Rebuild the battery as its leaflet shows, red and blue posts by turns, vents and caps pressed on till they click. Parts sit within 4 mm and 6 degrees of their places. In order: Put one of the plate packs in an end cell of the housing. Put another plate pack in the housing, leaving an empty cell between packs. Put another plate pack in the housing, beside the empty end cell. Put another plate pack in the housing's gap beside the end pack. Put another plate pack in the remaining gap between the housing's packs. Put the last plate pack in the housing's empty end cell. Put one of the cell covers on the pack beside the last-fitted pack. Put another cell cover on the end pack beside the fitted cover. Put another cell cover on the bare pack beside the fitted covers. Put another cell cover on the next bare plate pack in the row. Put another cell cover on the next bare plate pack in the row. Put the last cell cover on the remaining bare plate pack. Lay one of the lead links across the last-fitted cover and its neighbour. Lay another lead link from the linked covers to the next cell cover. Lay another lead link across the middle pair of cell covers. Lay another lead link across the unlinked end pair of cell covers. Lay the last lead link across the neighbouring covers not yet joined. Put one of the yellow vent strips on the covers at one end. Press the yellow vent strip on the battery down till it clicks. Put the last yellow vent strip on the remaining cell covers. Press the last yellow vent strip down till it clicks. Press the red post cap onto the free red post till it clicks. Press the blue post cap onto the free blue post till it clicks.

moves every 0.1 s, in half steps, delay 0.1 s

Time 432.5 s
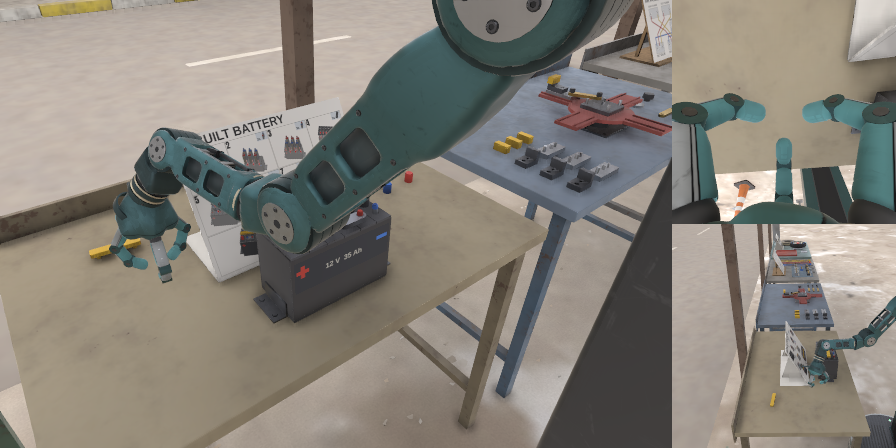C535 R421638415500600501600500501042t500471637i525515636m474515637e489578373

B547500509
B555501510
B561501511
B565501511
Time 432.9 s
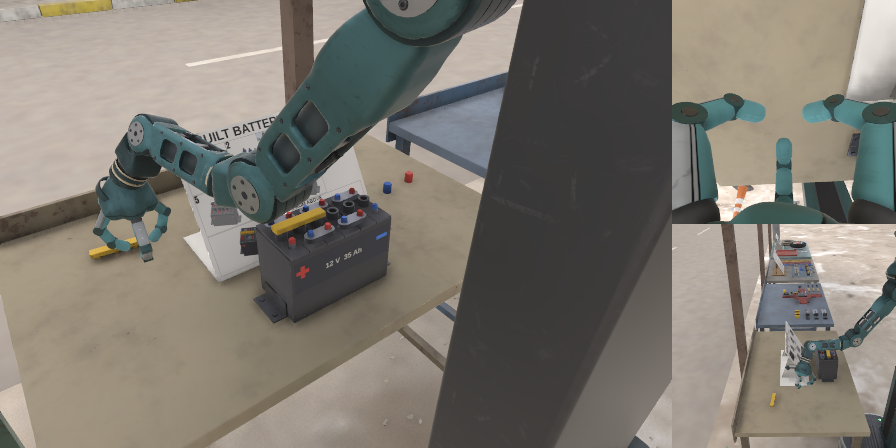C535 R406639430500600500600500504042t500470637i525515636m474515637e478578388

B566501511
B566501511
B564501510
B560500510
